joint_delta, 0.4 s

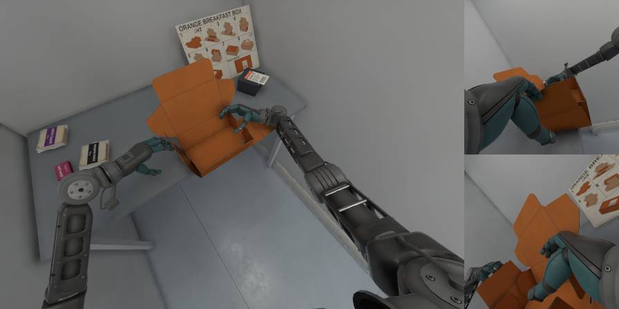R joints 41 21 -12 43 120 -79 -23, 642 -202 905, -28 96 -8, 92 29 25, 74, tips 13 -1 124, 21 88 125, 4 88 125, -13 91 121. L joints 26 29 -21 104 79 -59 -32, 555 75 938, 16 -50 -85, -45 73 -52, 77, tips 15 -1 124, 21 -92 125, 4 -93 126, -13 -93 122. Torso joints 288. Base. Camera 221 -27 1435, 45 -20 -87, -41 -91 0

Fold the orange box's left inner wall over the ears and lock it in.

R490501504507507497521494t501507500i500500500m500500500r500497500 L499501501502500500501501t500500500i500500500m499500500r500500500 B500500500
